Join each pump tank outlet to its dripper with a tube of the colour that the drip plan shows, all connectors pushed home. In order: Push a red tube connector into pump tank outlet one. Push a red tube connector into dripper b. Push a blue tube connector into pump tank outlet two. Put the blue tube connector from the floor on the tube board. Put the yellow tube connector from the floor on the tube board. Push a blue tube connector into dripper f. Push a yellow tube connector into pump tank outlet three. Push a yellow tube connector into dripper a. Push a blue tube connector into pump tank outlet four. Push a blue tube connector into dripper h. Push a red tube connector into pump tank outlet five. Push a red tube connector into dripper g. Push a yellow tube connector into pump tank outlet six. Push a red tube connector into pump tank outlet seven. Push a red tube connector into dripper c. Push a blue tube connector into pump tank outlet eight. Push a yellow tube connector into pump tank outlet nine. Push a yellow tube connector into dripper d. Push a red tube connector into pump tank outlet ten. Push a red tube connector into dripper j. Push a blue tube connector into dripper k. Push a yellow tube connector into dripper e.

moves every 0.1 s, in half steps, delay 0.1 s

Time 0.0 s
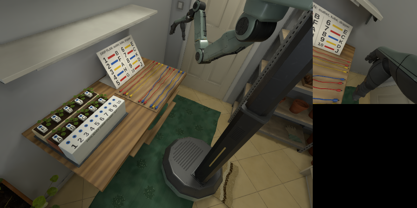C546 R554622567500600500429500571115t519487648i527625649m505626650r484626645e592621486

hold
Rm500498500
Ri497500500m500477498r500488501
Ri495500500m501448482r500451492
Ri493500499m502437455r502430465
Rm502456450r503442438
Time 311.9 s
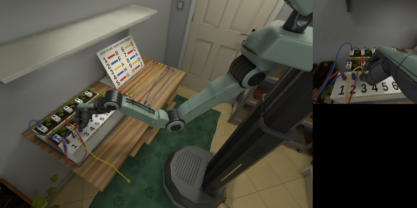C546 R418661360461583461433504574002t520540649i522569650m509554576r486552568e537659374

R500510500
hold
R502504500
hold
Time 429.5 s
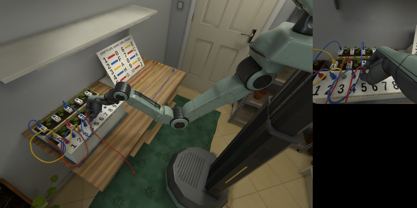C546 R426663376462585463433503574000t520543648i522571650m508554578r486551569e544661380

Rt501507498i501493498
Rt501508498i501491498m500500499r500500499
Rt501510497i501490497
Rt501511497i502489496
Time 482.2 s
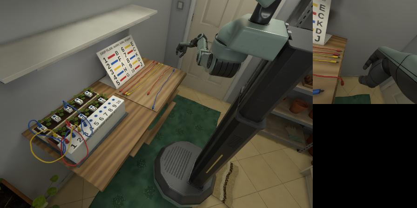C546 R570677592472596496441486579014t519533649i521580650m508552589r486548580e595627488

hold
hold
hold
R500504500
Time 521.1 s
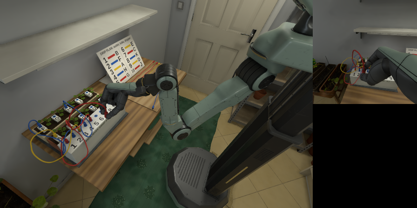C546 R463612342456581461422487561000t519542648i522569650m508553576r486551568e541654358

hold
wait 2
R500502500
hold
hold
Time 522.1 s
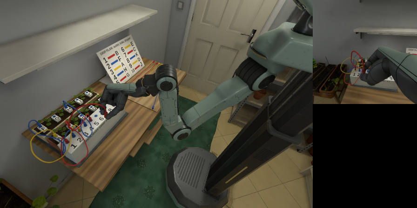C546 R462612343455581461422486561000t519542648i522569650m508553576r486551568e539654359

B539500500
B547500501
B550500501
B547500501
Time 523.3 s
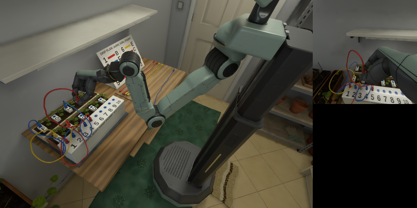C546 R431613359456581461422487561000t520542648i522569650m508554576r486551568e509654375

hold
hold
hold
hold
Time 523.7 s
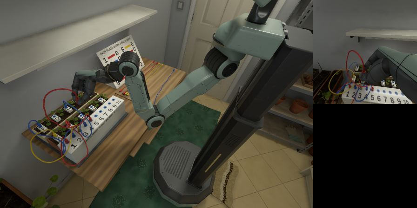C546 R431613359456581461422487561000t520542648i522569650m508554576r486551568e509654375

hold
R473522510499500494500
R449544519500500490500
R438552525500502488500
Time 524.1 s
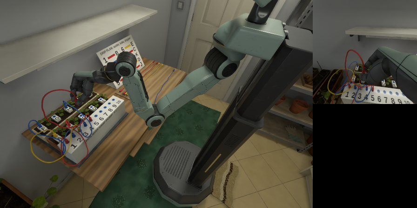C546 R426617361459582461421490561000t520542648i522569650m508554576r486551568e509654378

R438552525500502488500
R440550525500500490500
R440546527500500492500
R439544531499502494500
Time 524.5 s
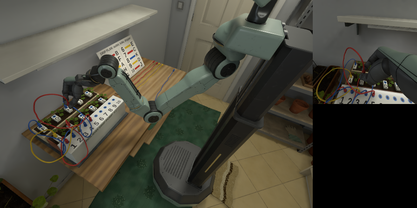C546 R412629366467586461421497561000t520542648i522569650m508554576r486551568e506653383

R440544535499502496500
R441542539500500498500
R441540539500500498500
R439538541
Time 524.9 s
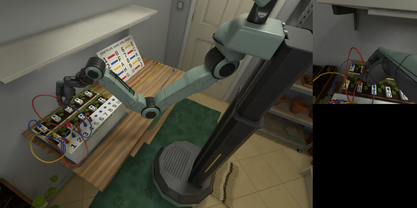C546 R399638374470587460421501561000t520542648i522569650m508554576r486551568e503651389

R440538543500502502500
R443538542
R449540541
R456542542
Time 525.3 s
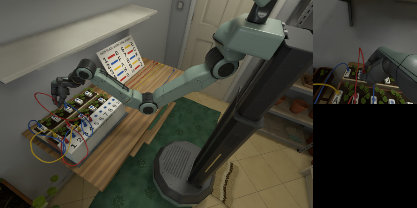C546 R387647383470587460421501561000t520542648i522569650m508554576r486551568e501649394

R462544541
R467546540
R475544536
R486528521
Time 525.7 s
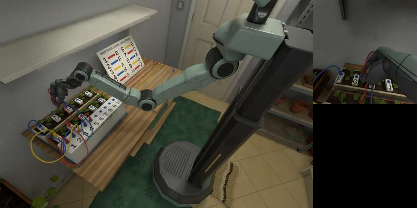C546 R379657391470586460421501561000t520542648i522569650m508554576r486551568e500648399

hold
hold
hold
R500500502
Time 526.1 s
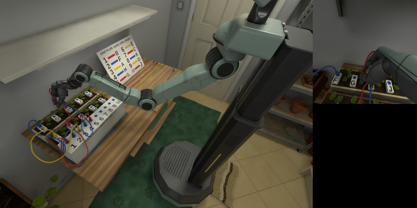C546 R379658392469586460421500562000t520542648i522569650m508554576r486551568e500648399

hold
R500498502
R500498502
hold
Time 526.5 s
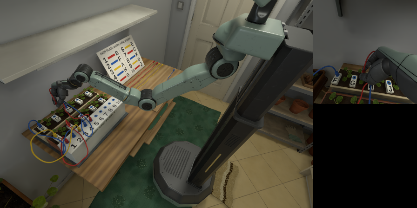C546 R379658393469586460421500562000t520542648i522569650m508554576r486551568e500648399

hold
hold
R489502488500486502500
R478504474500470502500
R473510469500466502500
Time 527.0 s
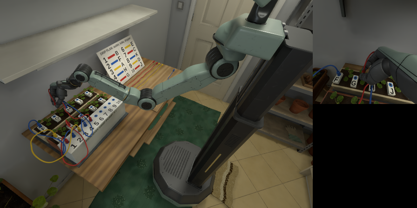C546 R377659390473586457415499553000t520542648i522569650m508554576r486551568e499646400

R473514471501466504500t501514496i502487496
R481528477501474504500
R489538486500484502500
R494532493i502485495
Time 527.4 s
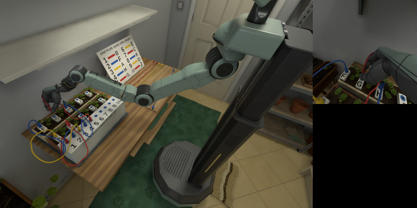C546 R372665385481586454406498535000t520543648i522570650m508554576r486551568e496642402

R498516498
R500506500
hold
hold
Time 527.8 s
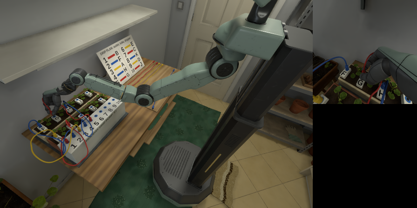C546 R372667384481586453406497535000t520543648i522570650m508554576r486551568e496643402

hold
hold
R502500498
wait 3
R500508502
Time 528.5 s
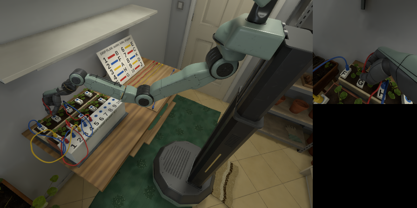C546 R372667384480586453406497535000t520543648i522570650m508554576r486551568e496643401

R499514504
hold
R500502500
hold
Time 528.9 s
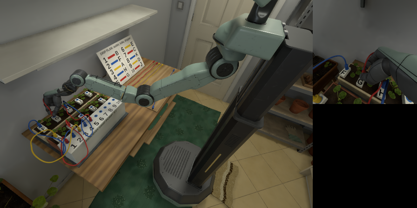C546 R372668385480586453406497535000t520543648i522570650m508554576r486551568e496643402

R500502500500498500500
hold
hold
R500506500t501516495i502483494
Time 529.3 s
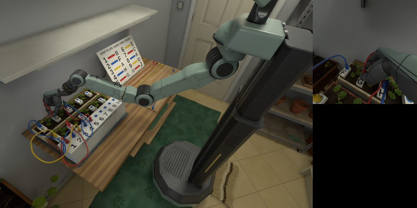C546 R372669385481586453406497534000t520543648i522570650m508554576r486551568e496643402

R500508500t502518494i503481493
R500510500t501519494
R500512500500500498500
hold
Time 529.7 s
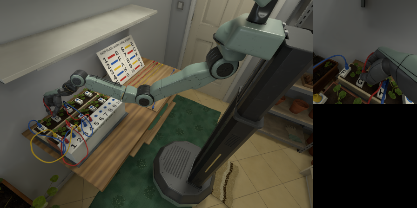C546 R372669384481586453406497534000t520543648i523570650m508554576r486551568e496643402

R500510500
hold
hold
R500512500t503530487i505470486m500500501
R500514500502500498500t505542478i507458476
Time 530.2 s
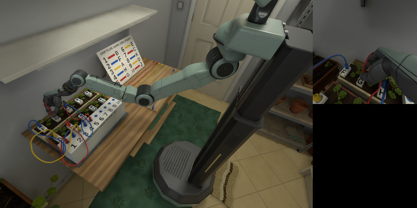C546 R372669385481586453406498534000t520543648i522569650m508554576r486551568e496643402

R502522500t506543478i509457476
R502532500i509457475m500500499
R502546500501500496500
R504558499502500491500t505542478
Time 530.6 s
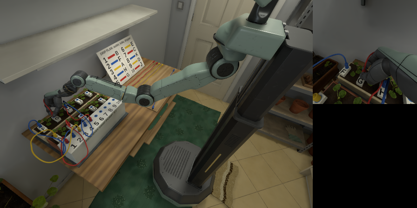C546 R372670385481586453406497534000t521545648i522570650m508554576r486551568e496643402

R504558499
R502552500
R500524500502500498500
R498506500500500500500
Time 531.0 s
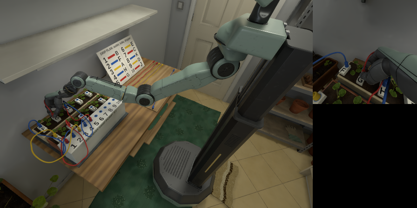C546 R372672384481587454406498534000t521545648i522570650m508554576r486551568e496643402

R498502500
hold
hold
R498498500t505540480i508458477
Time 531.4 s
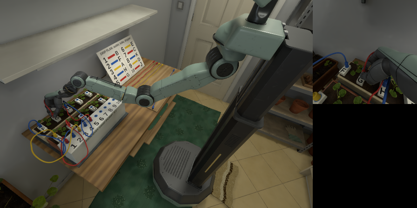C546 R372671384481586453406498534000t520545648i522570650m508554576r486551568e497644402

R498492500500500502500t504536483i507462481
Rt503533485i506465483
R498492502t503531487i506467485
Rt503530488i505469486
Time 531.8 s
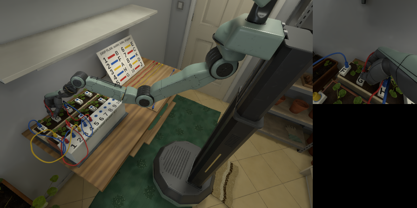C546 R372671384481587454406497534000t520544648i522570651m508554576r486551568e497644402

Rt503529489i505470487
Rt503528489i505471487
R500496500t502521492i503478491m500500502r500499502
R500498498t501509497i501490496m500499505r500498507
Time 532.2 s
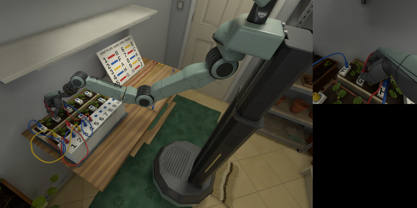C546 R372671384481586454406497534000t520543649i522569651m508554576r486551568e497644402

Rt500497500i499502500m500498511r500498510
Rt500492500i499507499m500499507r500498508
Rt500492500i499508499r500499505
Rm500500503
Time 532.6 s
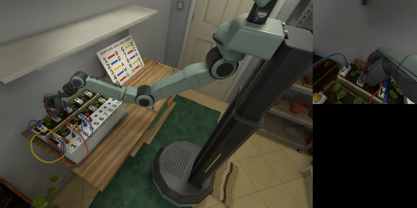C546 R372671384481586453406497534008t519537649i521575650m508552585r487548579e497644401

Rt500498500i499502500m500499504
R502498502t500501500i500500501m500500503
R506478507t500501500m500501502
R509456514i500499500
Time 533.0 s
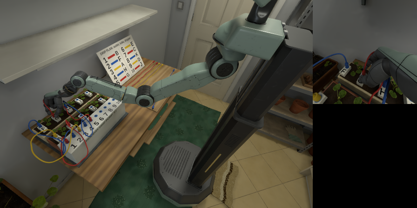C546 R373669385480586453406497534011t519535649i521578650m508552589r487548579e497644402

R519442521
R530438524500500498500
R548434523500502498500
R565432517500506498500
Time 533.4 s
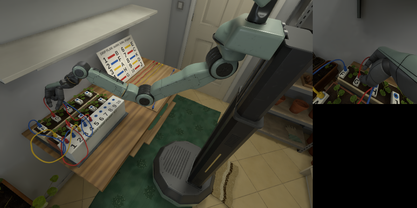C546 R379655390480586454406497535010t519536649i521577650m508553590r487548579e498645404

R577442506500512498500
R585452495499514496500
R592460489499516496500
R596462492499518496500t500501500
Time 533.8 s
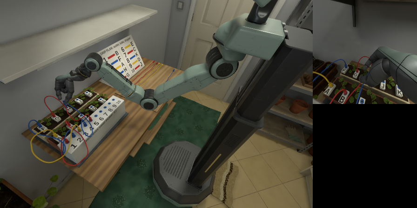C546 R397643390475586456411497545010t519536649i521577650m508553590r487548579e505653402

R599468504499516494500t500504500i500496500
R600474518499514494500t500505500
R597482535499512496500i500495500
R594490548500510498500t500504500i501495500
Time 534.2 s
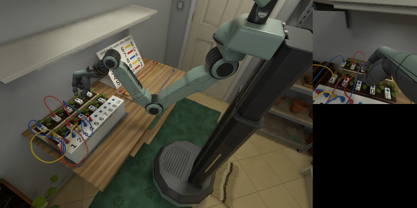C546 R419637394471586458417499556004t519540649i521573650m508553590r487548579e512660402

R591496555500508498500t500504500i501495500
R590498559500506498500t500501500i500499500
R588500561500506502500t501508498i501492498m500500498r500500499
R585504564500504508500t500502500i500499500m499500500r500500501
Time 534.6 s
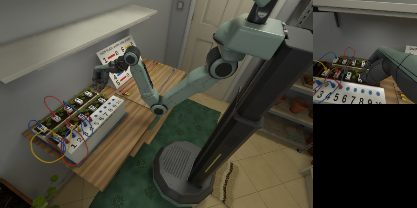C546 R439636406466585460421497561000t520544648i522568650m508553589r487548579e522667408

R584508568500504508500t500505499i501495499m500499500r500501500
R582510571499504506500t499497501i499503501m500500501r500500501
R577514574501502504500t500498501
R573518577500500502500
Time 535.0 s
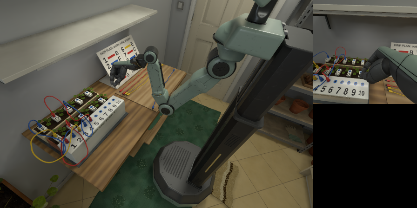C546 R456637422460583461423492563000t519545649i522567650m508553589r487548580e536674416

R571520577500498500500
R570522579
R566522580
R565522578502500498500
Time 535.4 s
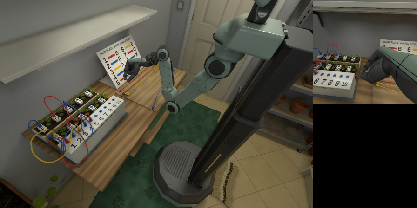C546 R472642439460583461423492563000t520545649i522568650m508553590r487548580e549677423

R565522578503502495500
R563522579
R562522581504500497500
R560522583507500496500
